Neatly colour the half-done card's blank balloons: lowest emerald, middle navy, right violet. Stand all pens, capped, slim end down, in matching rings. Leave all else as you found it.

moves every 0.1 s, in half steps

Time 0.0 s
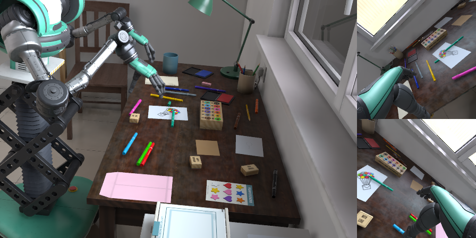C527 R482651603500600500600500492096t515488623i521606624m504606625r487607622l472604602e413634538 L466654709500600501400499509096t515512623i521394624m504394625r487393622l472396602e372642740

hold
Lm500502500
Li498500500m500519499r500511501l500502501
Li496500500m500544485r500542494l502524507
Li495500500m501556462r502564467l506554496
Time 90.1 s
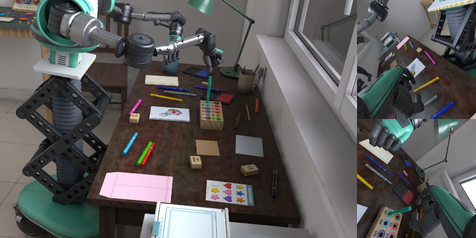C527 R548648667522597505521490597010t517529606i518564608m506544574r490540566l479539560e476605581 L502660711500600500518500598014t517474606i517432608m506457574r490460566l478461560e439619776

R461470459517490527500t500497500i499503500 L567564543502494499500
R441480434516490523500 L566568541502492499500
R428490416512490516500 L557574535502492499500
R423496413505490511500 L548578530502494499500
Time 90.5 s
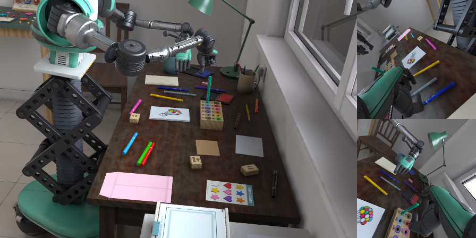C527 R536645654507598516516483597014t518526606i517567608m506544574r490540566l479539560e470607569 L515675719499600500512500599014t517474606i517432608m506457574r490460566l478461560e444624771

R421502414501488509500e441502417 L531572520502494499500
R421506417499488506500 L517560510
R419508418498490504500 L507542503500498497500
R416508420495490503500 L501528502
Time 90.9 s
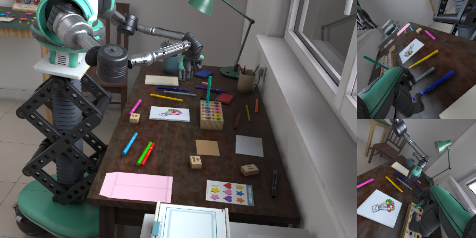C527 R520646637503599516509484598014t518526606i517567608m506544574r490540566l479539560e457607553 L518686722500600500510500600014t517474606i517432608m506457574r490460566l478461560e446629767

R416506420495488503500 L500514500
R414506421492486503500
R414506424490484503500 L500500500
R412506428487484502500
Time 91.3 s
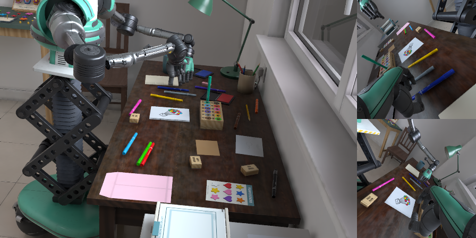C527 R503647621501599511500489599014t518526606i517567608m506544574r490540566l479539560e442605541 L518687722500600500510500600014t517474606i517432608m506457574r490460566l478461560e446629766

R415502436487484502500
R420500444487484502500
R434498456487484502500
R450498467488486501500 L500500500
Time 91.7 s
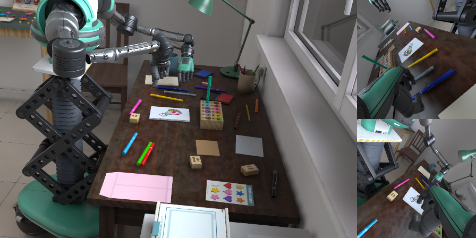C527 R488646610501600502489498599014t518526606i517567608m506544574r490540566l479539560e429599534 L518687722500600500510500600014t517474606i517432608m506457574r490460566l478461560e446629766

R472498481
hold
hold
hold
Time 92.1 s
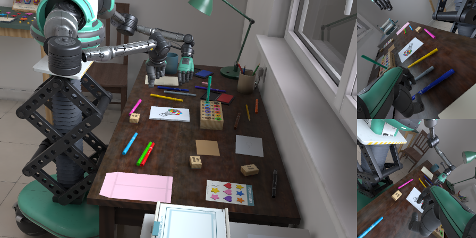C527 R486646608500600500487500599014t518526606i517567608m506544574r490540566l479539560e426598533 L518687722500600500510500600014t517474606i517432608m506457574r490460566l478461560e446629766

R500500500498500501500 L497510500500498500500
L496520501500496500500
L496528501
L497530500500498500500
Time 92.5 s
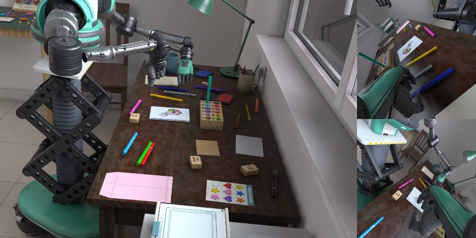C527 R486646608500600500487500599014t518526606i517567608m506544574r490540566l479539560e426598533 L518691722500600500508500600014t517474606i517432608m506457574r490460566l478461560e445630766

L497532500500498500500
L497528500
L500520500
L500512500
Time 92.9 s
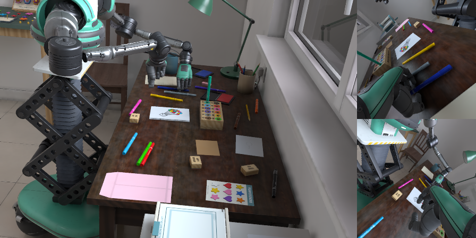C527 R486646608500600500487500599014t518526606i517567608m506544574r490540566l479539560e426598533 L517697722500600500507500600014t517474606i517432608m506457574r490460566l478461560e445632765

L500506500
hold
Li500500501
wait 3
L501502502
hold
Lt500497500i500502501
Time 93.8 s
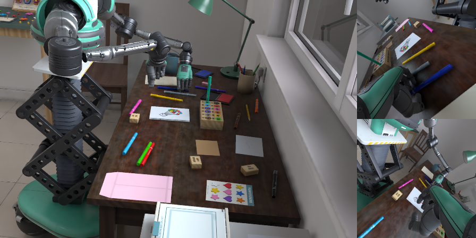C527 R486646608500600500487500599014t518526606i517567608m506544574r490540566l479539560e426598533 L518697721500600500507500600014t517474606i517433607m506457574r490460566l478461560e445632764

Lt500499500i500501501
Lt500496499i500504499m500500499r500500499l501500498
L500500503t501493498i501507498m500500497r500500497l501500497
Lt501491497i502508497
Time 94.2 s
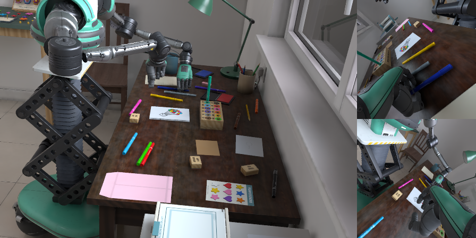C527 R486646608500600500487500599014t518526606i517567608m506544574r490540566l479539560e426598533 L518697722500600500507500600008t517470605i518437606m506457573r490460565l479461558e445632764

Lt501492497i501507497m500500497r500500497l501500497
L500500500t501494498i501505498m500500497r500500497
Lt499506503i498495504m500500502r500500502l500500502
Lt499508503i498494504m500501503r500500502l500500502
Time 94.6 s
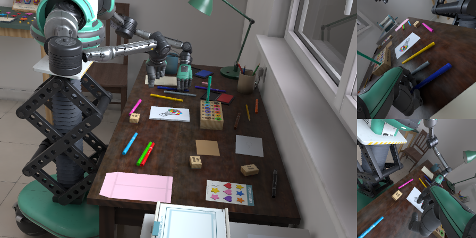C527 R486646608500600500487500599014t518526606i517567608m506544574r490540566l479539560e426598533 L518697722500600500507500600001t518464604i519441606m506457570r490460562l479461556e445632764

Lt499508503i498493503m500500505
Lt500503501i499494502m500500502r500500502l500500502
Lt500499500
Li499497502
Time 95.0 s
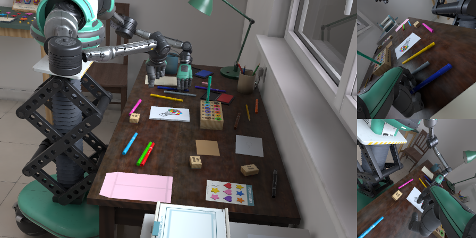C527 R486646608500600500487500599014t518526606i517567608m506544574r490540566l479539560e426598533 L518697722500600500507500600010t517471607i518435608m507457574r490460565l479461559e445632764

hold
L499500498
Lt500495500i500504501
L500500500t500496500i501505500
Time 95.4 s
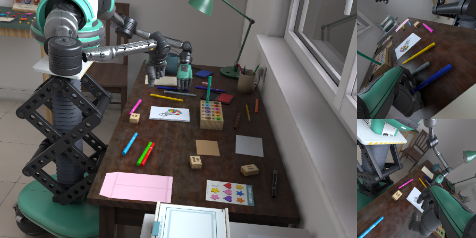C527 R486646608500600500487500599014t518526606i517567608m506544574r490540566l479539560e426598533 L518697722500600500507500600008t517469607i517435608m507457574r490460566l479461560e445632764

Li501506500
Lt500498500i501506500
Li500505500
Lt500501500i500501500
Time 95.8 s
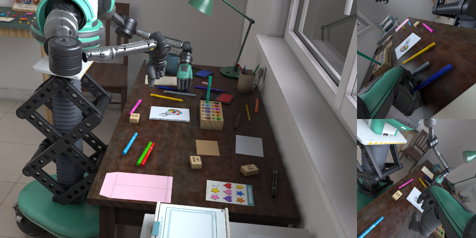C527 R486646608500600500487500599014t518526606i517567608m506544574r490540566l479539560e426598533 L518697722500600500507500600001t517466607i518442609m507457574r490460566l479461560e445632764

Lt500499498i500503498l500500499
Lt501495496i501506496m500500497r500500497l500500497
Lt501492495i502508495l501500497
Lm500500497r500500497
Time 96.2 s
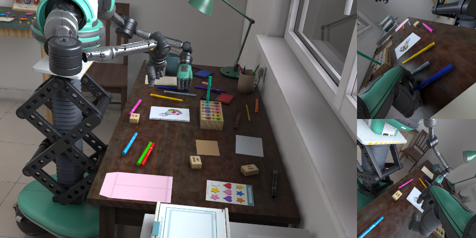C527 R486646608500600500487500599014t518526606i517567608m506544574r490540566l479539560e426598533 L518697722500600500507500600000t518465605i519444607m507457571r490460563l479461557e445632764

Lt501491496i502509496m500500497r500500497l501499497
Lt501492497m500500497
Lm500500497r500500497
Lm500500497r500500497l500500498
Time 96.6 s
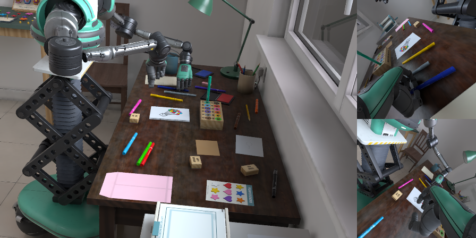C527 R486646608500600500487500599014t518526606i517567608m506544574r490540566l479539560e426598533 L518697722500600500507500600000t518465606i520444608m507457568r490460560l479460554e445632764

hold
L500492500m500500497r500499497l500500498
L500482500
L499464498500498500500
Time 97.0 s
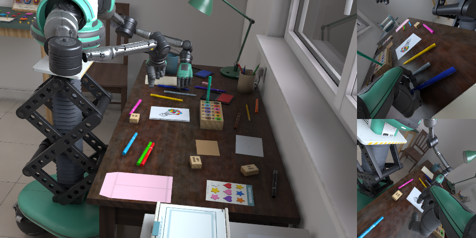C527 R486646608500600500487500599014t518526606i517567608m506544574r490540566l479539560e426598533 L518695722500600500507500600000t518465606i520444608m507457565r491459557l479460552e445632765

L499446496501496502500m500499498r499499499l500499499
L500434483501492504500
L503426459502490506500
L503428432500488507500m500499499r500498499l500499499
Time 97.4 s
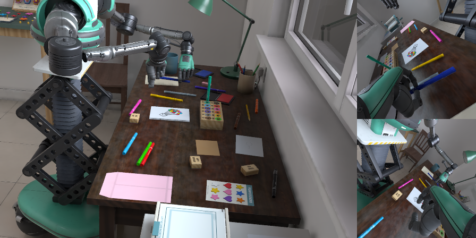C527 R486646608500600500487500599014t518526606i517567608m506544574r490540566l479539560e426598533 L518683718498600501502499600000t518465606i520444608m507456563r490458556l478459551e445629767

R500500500 L504436409502488506500
L504452396502488506500
L504464392502490503500
L504472389501492502500
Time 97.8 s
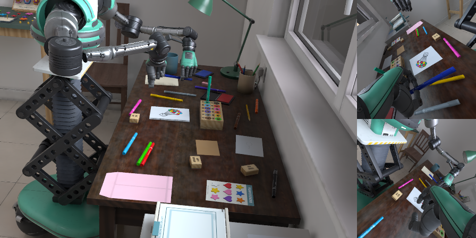C527 R486647608500600500487500599014t518526606i517567608m506544574r490540566l479539560e426598533 L519672695493600502494497600001t518465606i520444608m507455562r490457556l478458551e452630761

L502478386500492500500
L503486384500492500500
L503492384500494500500e542508438
L503498384500494500500
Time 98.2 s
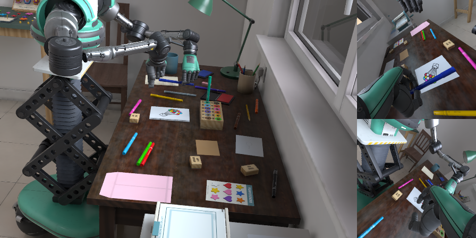C527 R486647608500600500487500599014t518526606i517567608m506544574r490540566l479539560e426598533 L520669672492600502489497599001t518465606i520444608m507455562r490457556l478458551e461633749

L503502384500494497500
L502508386500494497500
L503512387499496496500
R501510504500498500500 L501520388499496496500
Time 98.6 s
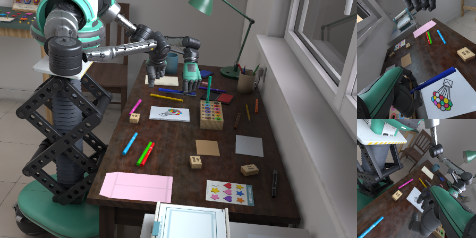C527 R486646608500600500487500599014t518526606i517567608m506544574r490540566l479539560e426598533 L521671651492600503486496599001t518465606i520444608m507455562r490457556l478458551e467635733

R504528512500496500500e516504506 L503528390499494496500
R507558520500494500500 L503538397498494494500
R506584523502494499500 L504546409497494492500
R503604522500494500500 L504550426497496492500
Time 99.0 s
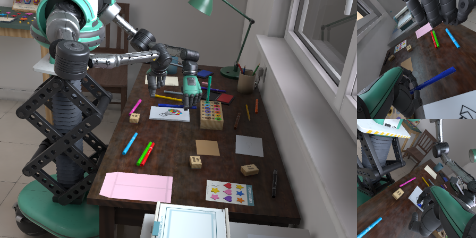C527 R487660612500600500483500599014t518526606i517567608m506544574r490540566l479539560e430601535 L522680628496600502481497598001t518465606i520444608m507455562r490457556l478458551e470635717

R510608520500494500500 L502552444497496492500
R518606519500494500500 L500550466
R526600516502496499500 L500546483498498494500t502492496
R531582512500496497500 L500540493
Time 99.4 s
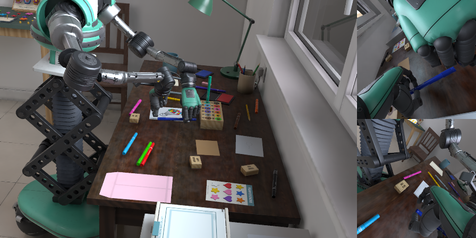C527 R491681615499600500480500598014t518526606i517567608m506544574r490540566l479539560e437611540 L522689621499600501479499598001t518465606i520444608m507455562r490457556l478458551e468637709

R531558510 L500536497498498497500
R530534508 L500532500
R525520504 L500528503
R517510503500500500500 L498520501
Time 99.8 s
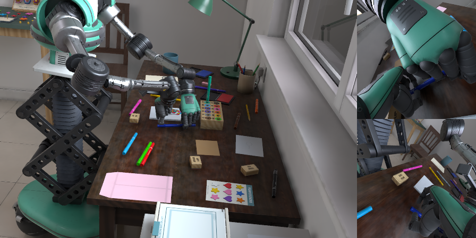C527 R497689616500600500479500598014t518526606i517567608m506544574r490540566l479539560e442616545 L522696621500600500479500598001t518465606i520444608m507455562r490457556l478458551e466639708

R508502501 L500508500
hold
R500498500
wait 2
L500500500
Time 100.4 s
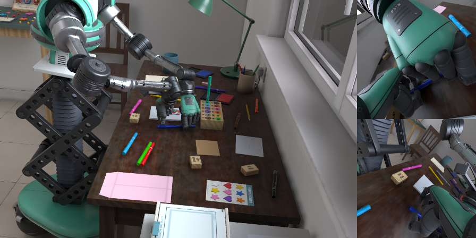C527 R497689617500600500479500598014t518526606i517567608m506544574r490540566l479539560e442617545 L522696621500600500479500598001t518465606i520444608m507455562r490457556l478458551e466639708

L500502500
L500506500
hold
L498504501
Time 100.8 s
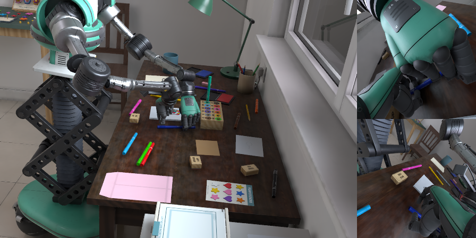C527 R497689617500600500479500598014t518526606i517567608m506544574r490540566l479539560e442617545 L522697621500600500479500598001t518465606i520444608m507455562r490457556l478458551e466639708

hold
L500502500
hold
hold
R502512503500504500500e504498502
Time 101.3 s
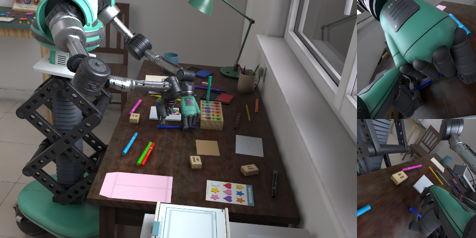C527 R497689617500600500479500598014t518526606i517567608m506544574r490540566l479539560e442617545 L522698621500600500479500598001t518465606i520444608m507455562r490457556l478458551e466639708

R504526509500506500500
R504532509500506500500
R502532506500504500500
R501526502500504500500
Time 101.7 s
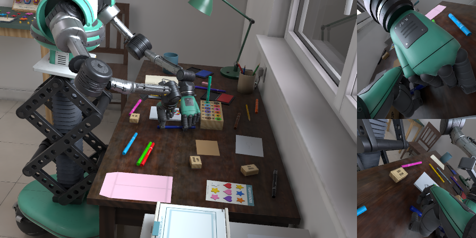C527 R498694618500600500482500598014t518526606i517567608m506544574r490540566l479539560e443618547 L522698621500600500479500598001t518465606i520444608m507455562r490457556l478458551e466639708

R500520500
R500512500
hold
Lt502492497
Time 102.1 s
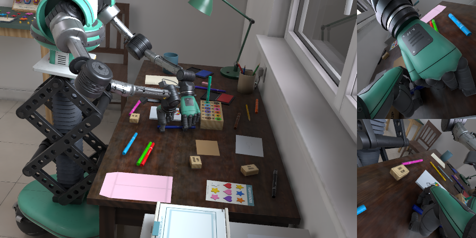C527 R498697618500600500483500599014t518526606i517567608m506544574r490540566l479539560e443619548 L522698621500600500479500598001t518465606i520444608m507455562r490457556l478458551e466639708

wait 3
R500500500
R500502500
Rt500503500i500497500
R500502500t500502499i501498499
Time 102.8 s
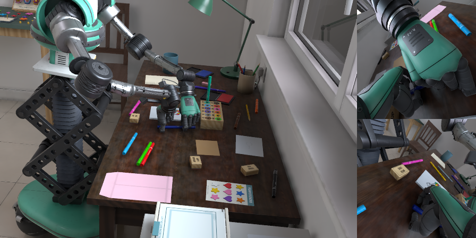C527 R498697618500600500483500599013t518527606i517566608m506544574r490540566l479539560e443620548 L522698621500600500479500598001t519465606i520444608m507455562r490457556l478458551e466639708

Rt500505498i501495498m500500498r500500498l500501498
Rt500507497i501493497m500500497r500500497l500500497
Rt501508497i501492497m500500497l501500497
R500500500t501507498i501494498m500500497r500500497l501500497
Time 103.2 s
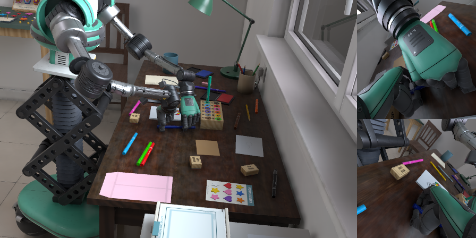C527 R498698618500600500483500599003t518534604i519559605m506544571r490540563l479539557e444620548 L522698621500600500479500598001t519465606i520444608m507455562r490457556l478458551e466639708

R500502500t501506499i501495499m500500497r500500497
Rt499495503i499505503m500500502r500500502l500500502
Rt499493503i498506503m500500502r500500502
Rt499493503i498507503l500499502
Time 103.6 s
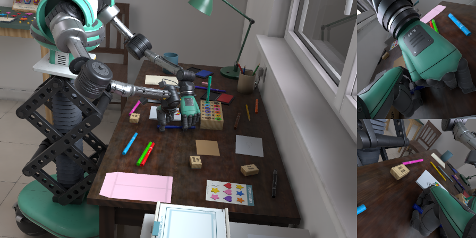C527 R498698618500600500483500599006t518532606i518561606m506544571r491540564l479539558e444620548 L522698621500600500479500598001t519465606i520444608m507455562r490457556l478458551e466639708

Ri499506503m500500502r500500502l500500502
Rm500500502
R499500498i500502501m500500502
Rt500504498i500497499m501500500r499501500l500500499
R500500500t501508497i501492497m500500497r500500497l500500497
